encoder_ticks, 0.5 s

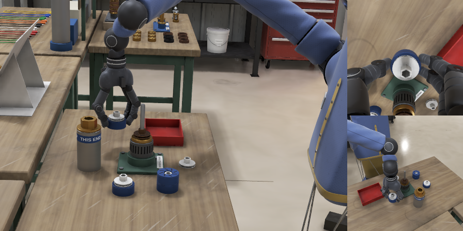R joints 125 13 -123 91 -65 33 -52, 812 -2 98, -1 0 -100, -79 -61 1, 53, tips 0 -38 176, 15 37 178, -15 38 178. Torso joints 452. Camera 491 1727 750, 7 -94 -34, -99 -9 5
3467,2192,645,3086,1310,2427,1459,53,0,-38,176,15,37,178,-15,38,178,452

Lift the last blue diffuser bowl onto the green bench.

3416,2197,629,3099,1346,2365,1475,39,0,-26,174,15,27,176,-15,29,176,452
